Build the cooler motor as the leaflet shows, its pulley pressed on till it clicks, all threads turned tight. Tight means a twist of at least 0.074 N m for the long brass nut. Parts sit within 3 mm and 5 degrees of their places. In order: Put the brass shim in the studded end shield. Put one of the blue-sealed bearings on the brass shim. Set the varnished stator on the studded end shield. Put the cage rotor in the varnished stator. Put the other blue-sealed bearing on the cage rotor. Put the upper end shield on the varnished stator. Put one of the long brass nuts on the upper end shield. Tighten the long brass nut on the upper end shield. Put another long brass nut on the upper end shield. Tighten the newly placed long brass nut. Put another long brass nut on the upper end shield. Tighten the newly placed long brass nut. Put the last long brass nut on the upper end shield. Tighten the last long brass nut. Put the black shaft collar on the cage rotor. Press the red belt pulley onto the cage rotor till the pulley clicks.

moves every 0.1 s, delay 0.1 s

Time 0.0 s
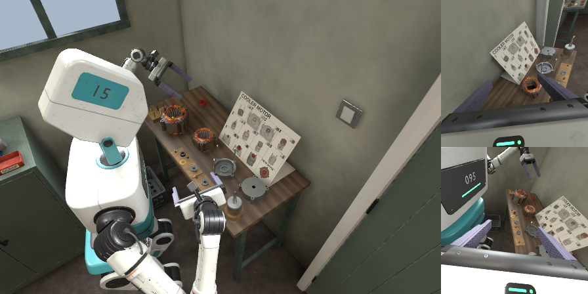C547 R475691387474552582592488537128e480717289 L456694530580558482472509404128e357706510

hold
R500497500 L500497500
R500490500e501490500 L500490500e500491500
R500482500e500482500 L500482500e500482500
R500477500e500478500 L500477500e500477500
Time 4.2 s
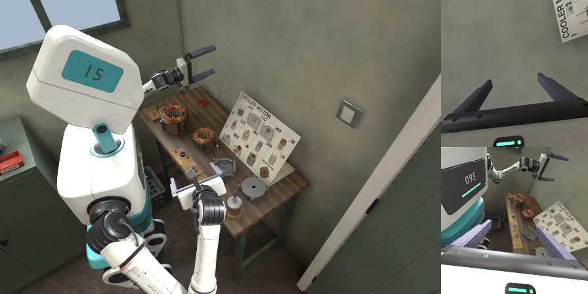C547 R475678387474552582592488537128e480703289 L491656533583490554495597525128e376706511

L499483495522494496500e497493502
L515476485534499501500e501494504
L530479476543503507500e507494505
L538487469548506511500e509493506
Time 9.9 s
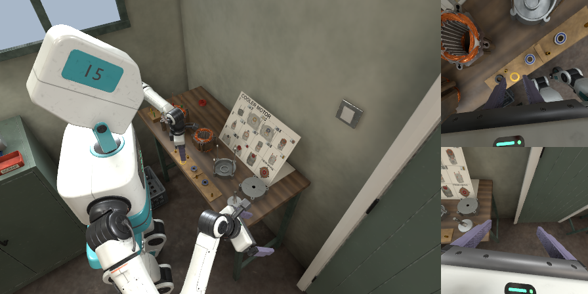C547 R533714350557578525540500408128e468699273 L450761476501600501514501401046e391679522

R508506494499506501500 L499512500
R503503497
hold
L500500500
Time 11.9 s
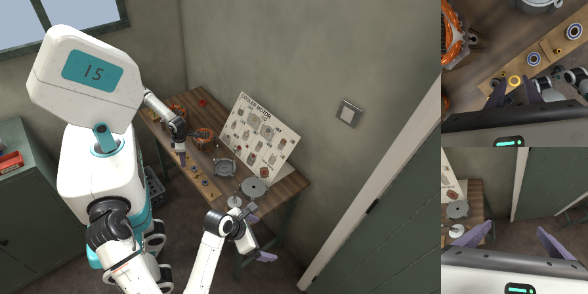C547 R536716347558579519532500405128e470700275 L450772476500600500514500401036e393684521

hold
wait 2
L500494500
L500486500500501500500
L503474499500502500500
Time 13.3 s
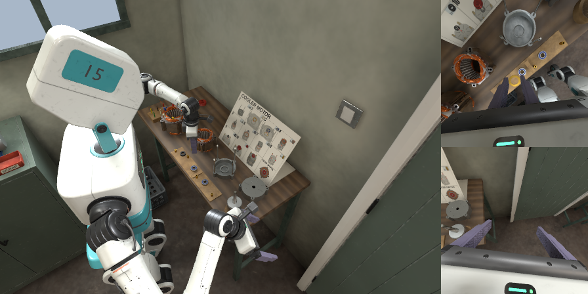C547 R536716347558579519532500405128e470700275 L469741472500600500502500400033e411680519

L548486490500506499500
L548497489501506499500
L546510490501505499500
L539526492500505499500
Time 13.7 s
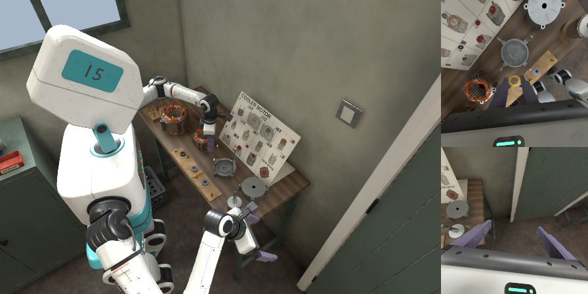C547 R536716347558579519532499405128e470700275 L490735468499600500494500400033e431680511

L529539494500505499500
L518545497500504499500
L510545499500504499500
L504539500500503499500
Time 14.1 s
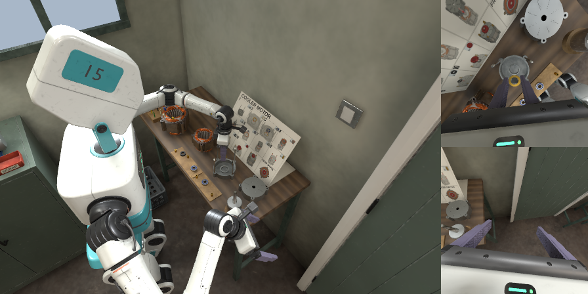C547 R536716347558579519532500405128e470700275 L503750465499600500487500401033e440686504

L501531500500502499500
L500521500
L500513500
L500506500
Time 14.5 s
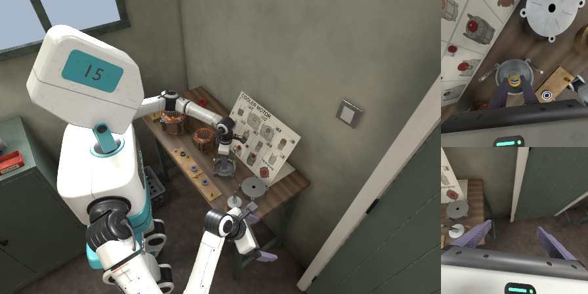C547 R536716347558579519532500405128e470700275 L504763464499600500483500401033e439691502

hold
hold
L500500501
hold
hold
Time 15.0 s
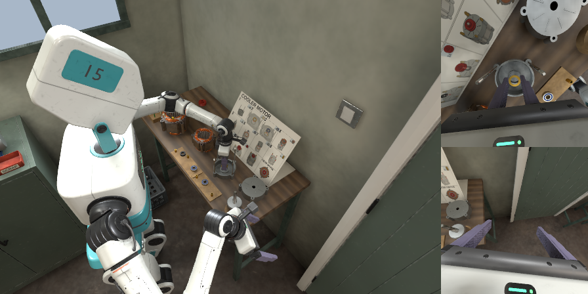C547 R536716347558579519532500405128e470700275 L504765465500600500483500401033e439692502

hold
L500503500
L501507500
L501510500
L501509500
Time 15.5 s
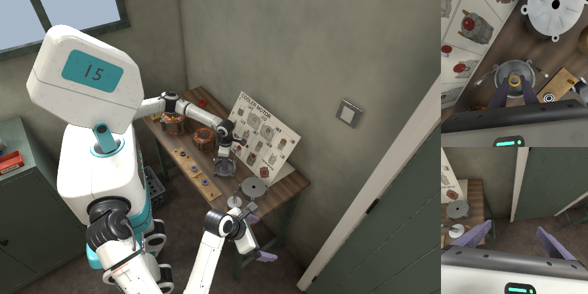C547 R536716347558579519532500405128e470700275 L504766465500600500484500401033e439693501

L500508499500500499500
L500506499
L500504500
hold
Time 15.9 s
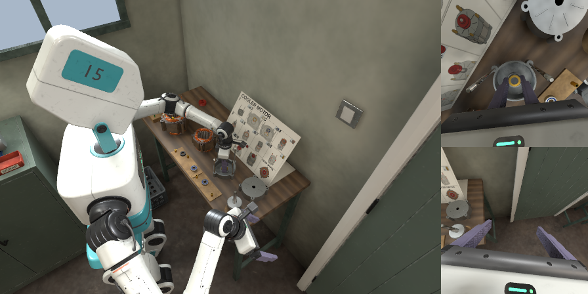C547 R536716347558579519532500405128e470700275 L504770465501600500484500401033e439694501

hold
hold
L500499500500500500509
hold
L500500500
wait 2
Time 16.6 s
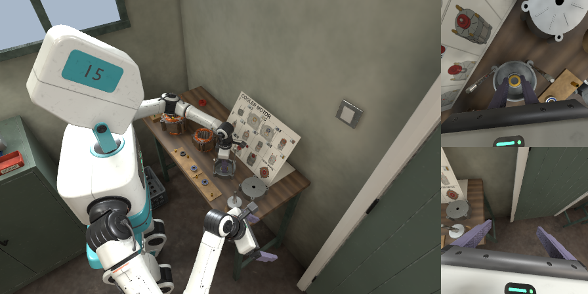C547 R536716347558579519532500405128e470700275 L504770465501600500483500401042e439694501

hold
L500496500
L500490500
L500480500500502500506
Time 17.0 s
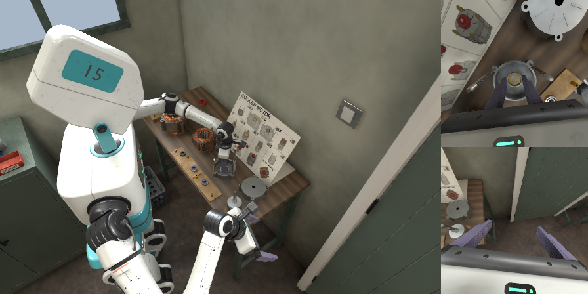C547 R536716347558579519532500405128e470700275 L504769465501600500484500401042e439694501

L499467500500504500500
L498457500500505500500
L495451500500507501500
L490449500500508501500
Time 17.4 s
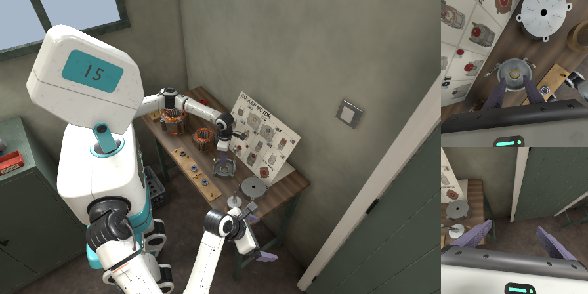C547 R536716347558579519532500405128e470700275 L504754464501600500477500403048e439689503

L484451500500509501500
L475462500500509500500
L466478501500508500500
L459497501500508501500e475495517
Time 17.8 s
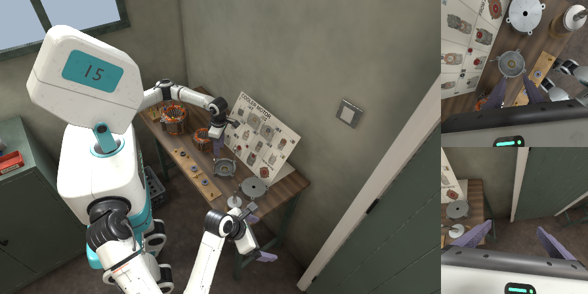C547 R536716347558579519532500405128e470700275 L495735465501600500465501406048e436680508

L456515500500509502500
L457527500500509501500
L459534500500508501500
L464538500500508501500
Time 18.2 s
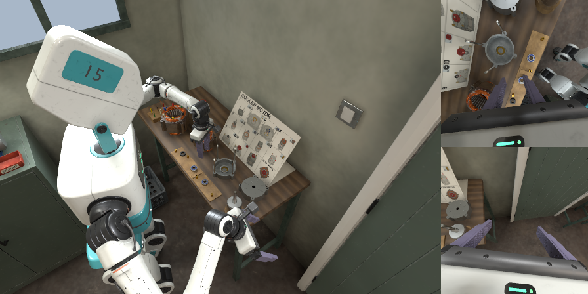C547 R536716347558579519532500405128e470700275 L477742465501600501453501412048e423681515

L471539500500508501500
L479537500500506501500
L489533501500504500500
L496525500499503500500
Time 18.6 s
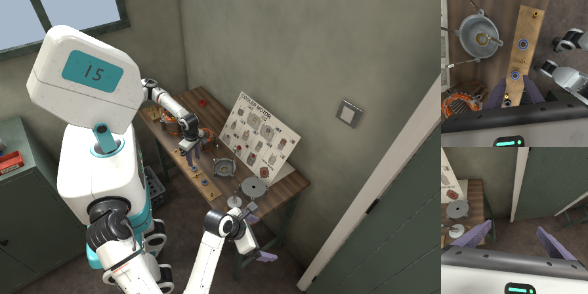C547 R536716347558579519532500405128e470700275 L465758465500600501444500417048e413686518

L499517500
L500509500500500500500
L500503500
hold
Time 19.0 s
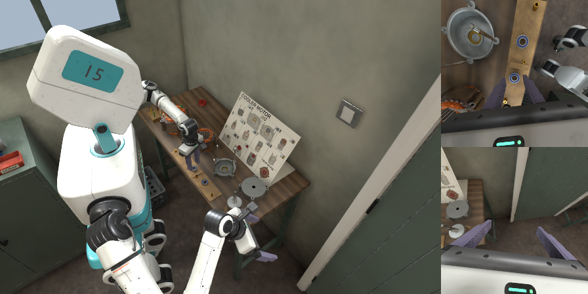C547 R536716347558579519532500405128e470700275 L465765465500600500442500418048e412689517

hold
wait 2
L500505500
L500511501
L500512500
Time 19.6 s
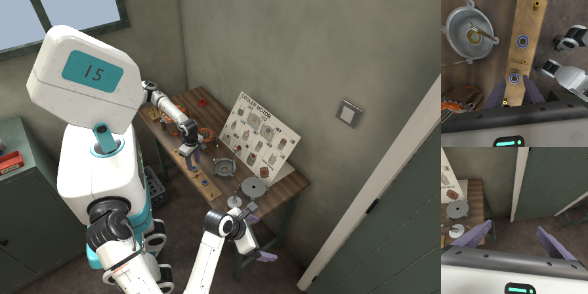C547 R536716347558579519532500405128e470700275 L465766465500600500442500418048e412689517

L500510500
L500506500
hold
hold
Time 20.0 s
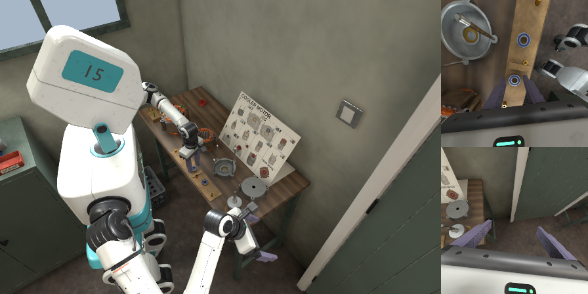C547 R536716347558579519532500405128e470700275 L465770465500600500442500418048e412690517

L500500500500500500460
L500500500500500500460
L500500500500500500460
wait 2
L500500500500500500466
hold
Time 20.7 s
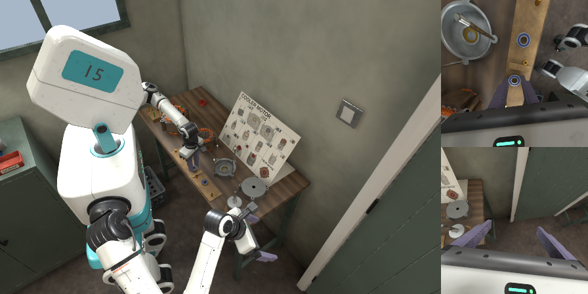C547 R536716347558579519532500405128e470700275 L465770465500600500442500418034e412690517

hold
L500494500
L501486500
L504475500
L508465500500499500500
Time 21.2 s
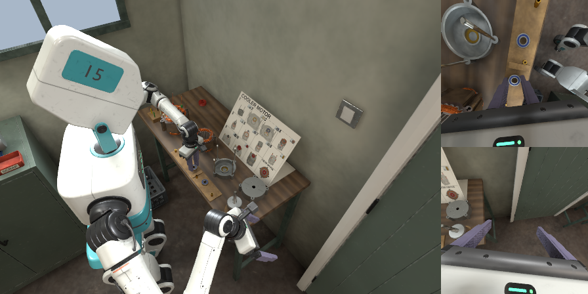C547 R536716347558579519532500405128e470700275 L465767465500600500442500418033e412690517

L515459500500497500500
L523458499500494500500e520486497
L531461499500492501500e528486493
L536465500500491500500
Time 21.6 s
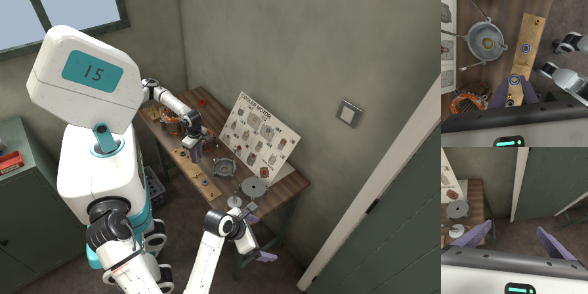C547 R536716347558579519532500405128e470700275 L471751465500600500446500416034e417684517

L540470500500490500500
L542475500501489500500
L541488499501489500500
L539502499500490499500
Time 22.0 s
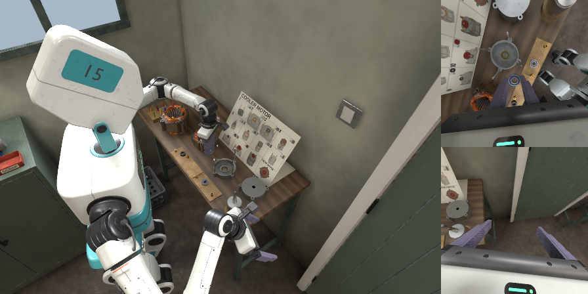C547 R536716347558579519532500405128e470700275 L488737465499600500460500408034e431680511

L532521500500491499500
L523536501500491499500
L514544501501491499500
L507543500501492498500
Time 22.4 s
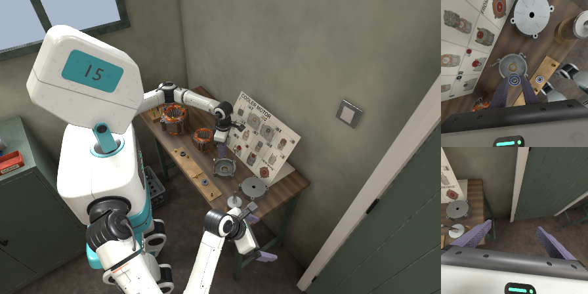C547 R536716347558579519532500405128e470700275 L502744465498600500474499404034e440683505

L503538500500494499500
L501530500500496499500
L500520500500498499500
L499512500
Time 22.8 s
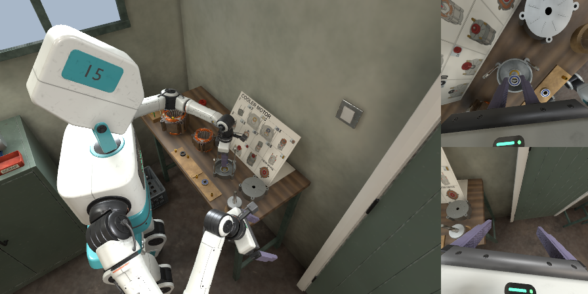C547 R536716347558579519532500405128e470700275 L504760465500600500483500401034e440690502

hold
L500501500
hold
hold
hold
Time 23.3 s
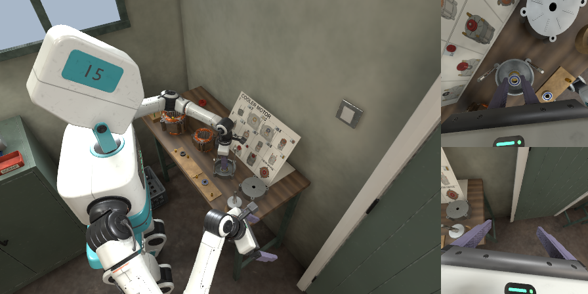C547 R536716347558579519532500405128e470700275 L504764465500600500484500401034e439691502

L500505500
L501509500500500501500
L501511500
L500511500
L499510500
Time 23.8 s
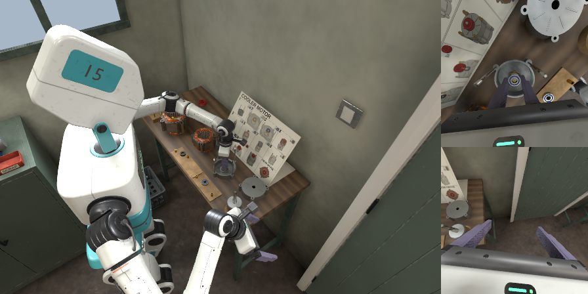C547 R536716347558579519532500405128e470700275 L504767465499600500484500401034e440692501

L500508500
L501507500
L500509500
hold
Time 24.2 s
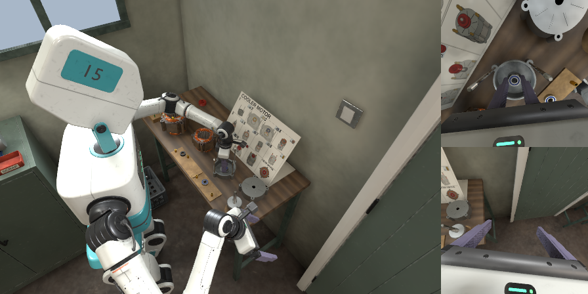C547 R536716347558579519532500405128e470700275 L504769465499600500484500401034e439693501

L500509500
hold
hold
L500504501
L500501501499500500510
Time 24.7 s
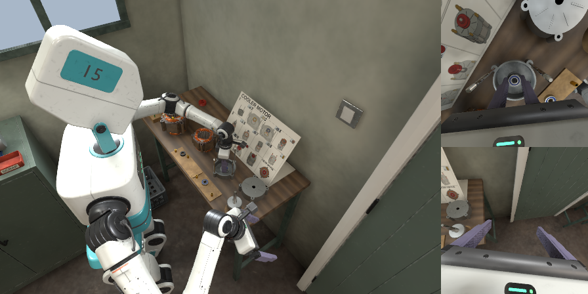C547 R536716347558579519532500405128e470700275 L504770464499600500483500401034e440694500

L500500501499500500509
hold
hold
hold
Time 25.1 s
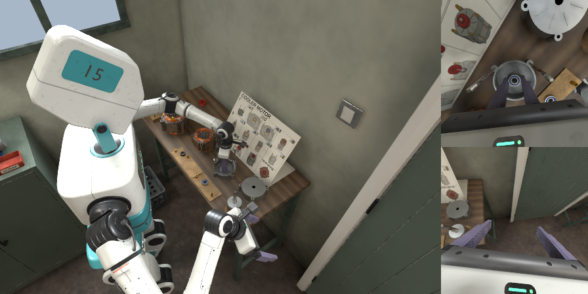C547 R536716347558579519532500405128e470700275 L504770465499600500483500401041e439694501

hold
L500499499
L500498499
L500496500
L500495500
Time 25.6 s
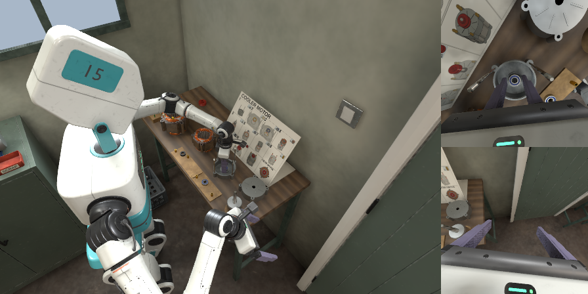C547 R536716347558579519532500405128e470700275 L504769465499600500483500401043e439693501

L500496500
L500497500
hold
hold
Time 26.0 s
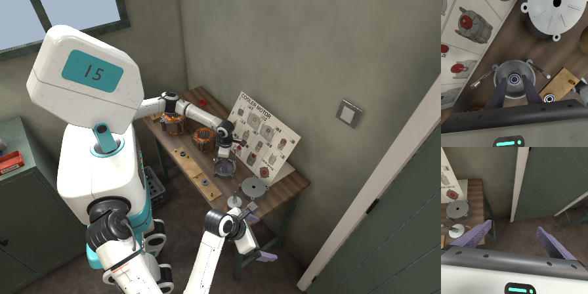C547 R536716347558579519532500405128e470700275 L504768465499600500483499401043e439693501

L500501500500500500471
hold
L500500500
hold
hold
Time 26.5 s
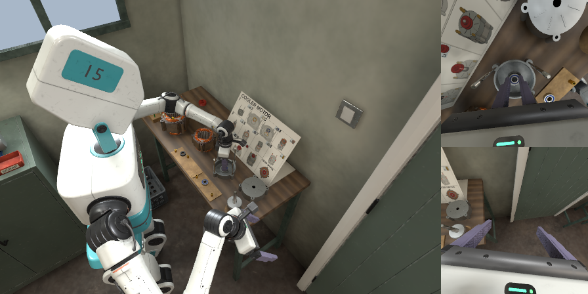C547 R536716347558579519532500405128e470700275 L504768465499600500484499401014e439693501

hold
L500501500
L500504500
L500508500
L500510500
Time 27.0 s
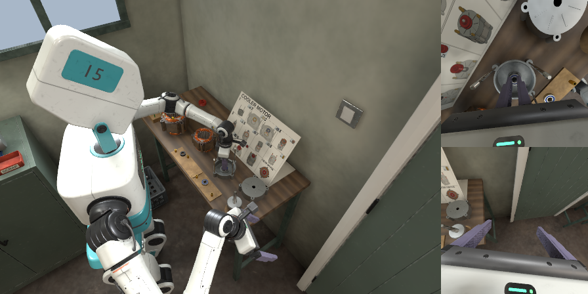C547 R536716347558579519532500405128e470700275 L504769465499600500483500401014e439693501

L500512500
L500516500
R502501501 L500518500
hold
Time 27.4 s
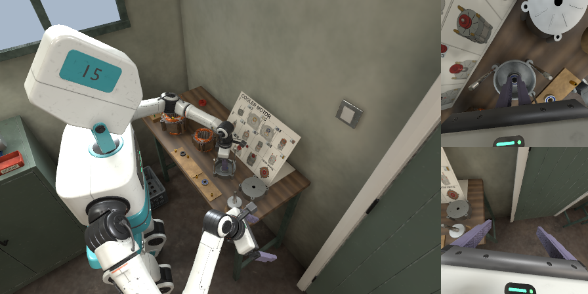C547 R536716347558579519532500405128e470700275 L504769465500600500484500401013e439693501

hold
L500515500
hold
L500514500
L500509500
L500501500500499500500
L500484500500497498500
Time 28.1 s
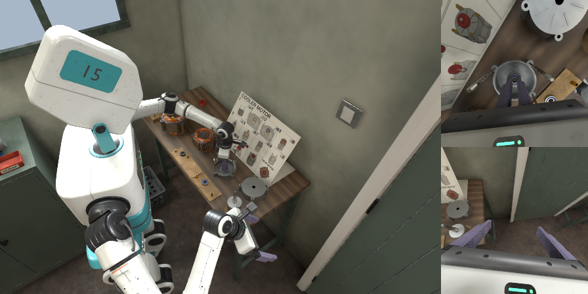C547 R536716347558579519532500405128e470700275 L504770465500600500484500401013e439694501

L501466500500495495540
L501453502499491492540
L500451505499488491540
L498451509500487489540
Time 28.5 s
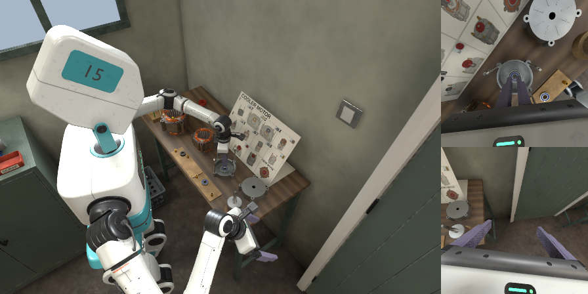C547 R536716347558579519532500405128e470700276 L504757465506600500492500400017e436689505

L495453512500487489540
L492458518500487489540
L489464524501487489540
L484474531502486489536
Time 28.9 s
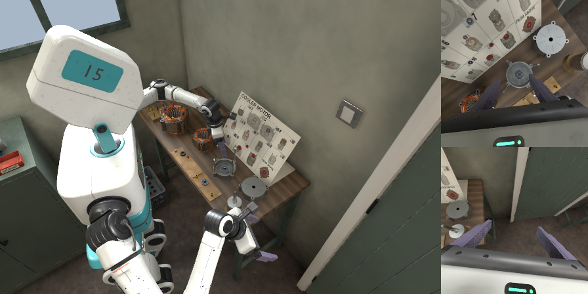C547 R536716347558579519532500405128e470700276 L502737470523597503512500401092e427682513

L481484536503486490500
L479495539503487490500
L478504541504487489500
L477511541505486490500
